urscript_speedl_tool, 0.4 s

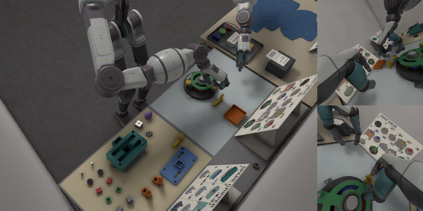R 330 1317 1009, 3 100 -1, 92 -3 -40, 18, tips 24 31 133, 26 84 135, 9 54 92. L 469 1281 1119, -1 88 -47, 2 47 88, 18, tips 22 -31 153, 23 -85 155, 9 -54 92. Base. Camera 2249, 2 83 56, 100 -3 0

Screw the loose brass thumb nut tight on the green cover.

speedl(in_tool([0.000, 0.000, -0.013, 0.00, 0.00, 0.00]), a=5) # right
rq_move(217) # right
set_thumb([0.000, 0.000, 0.000]) # right
set_index([0.000, 0.000, 0.000]) # right
set_middle([0.000, 0.000, 0.003]) # right
speedl(in_tool([0.000, 0.000, 0.000, 0.00, 0.00, 0.00]), a=5) # left
rq_move(215) # left
set_thumb([0.000, 0.000, 0.000]) # left
set_index([0.000, 0.000, 0.000]) # left
set_middle([0.000, 0.000, 0.000]) # left
set_base([0.000, 0.000, 0.000])
